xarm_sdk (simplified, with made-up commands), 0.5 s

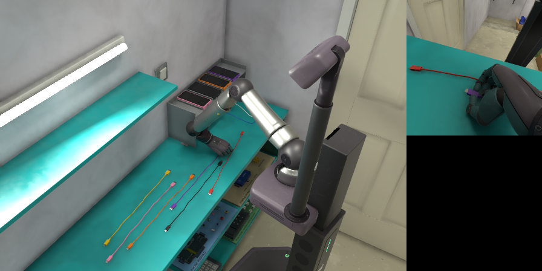R 506 -135 796, 10 -49 -86, -98 -20 0, 2, tips 19 34 106, 18 58 107, 7 43 70, -10 40 62, -21 39 56. Base. Camera -439 1069 2165, 52 -57 -64, -73 -68 1
arm.set_servo_cartesian([505.7, -134.5, 795.7, 179.9, -30.1, -78.6])
arm.set_gripper_position(13)
arm.move_thumb(18.6, 34.0, 105.6)
arm.move_index(18.4, 57.6, 106.8)
arm.move_middle(6.8, 43.4, 70.3)
arm.move_ring(-9.6, 40.0, 62.4)
arm.move_little(-20.7, 39.3, 56.1)
base.move(0.0, 0.0, 0.0)

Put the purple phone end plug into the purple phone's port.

arm.set_servo_cartesian([505.4, -134.5, 827.7, 179.9, -30.1, -78.6])
arm.set_gripper_position(0)
arm.move_thumb(18.5, 40.8, 102.3)
arm.move_index(20.4, 50.0, 104.0)
arm.move_middle(6.8, 43.4, 64.3)
arm.move_ring(-9.5, 40.9, 56.6)
arm.move_little(-21.0, 40.7, 52.0)
base.move(0.2, 0.0, 0.0)
